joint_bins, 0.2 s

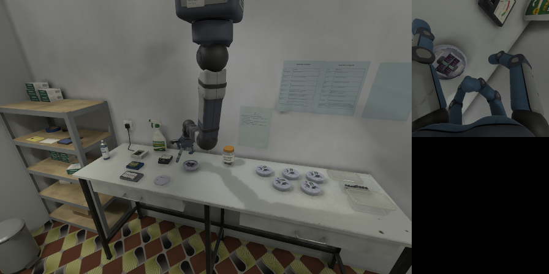R joints -39 4 89 0 -63 45, 352 286 122, 39 31 -87, 92 -17 35, 67, tips 0 -103 138, 32 0 146, 0 -21 94, -37 0 146. Torso joints 642. Base. Camera -659 -171 693, 88 27 -40, 28 -96 -2

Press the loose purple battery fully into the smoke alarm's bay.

127 136 120 132 111 128 112 128 128 128 131 128 128 128 128 128 128 128 128 128 128 128 128
